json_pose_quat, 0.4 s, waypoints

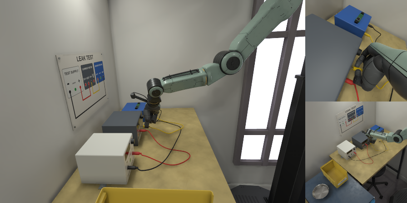R 729 41 42, 21 23 -95, 2 -97 -23, 0, tips 16 44 128, 25 66 131, 8 54 76, -13 51 67. Camera 567 820 457, 14 -94 -32, -99 -13 -5
{"arm": {"position": [0.729, 0.041, 0.042], "rotation": [0.115, -0.988, 0.001, -0.106], "gripper": 0.000, "thumb": [0.016, 0.044, 0.128], "index": [0.025, 0.066, 0.131], "middle": [0.008, 0.054, 0.076], "ring": [-0.013, 0.051, 0.067]}}

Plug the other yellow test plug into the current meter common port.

{"arm": {"position": [0.722, 0.042, 0.042], "thumb": [0.018, 0.055, 0.124], "index": [0.028, 0.050, 0.119], "ring": [-0.013, 0.052, 0.067]}}
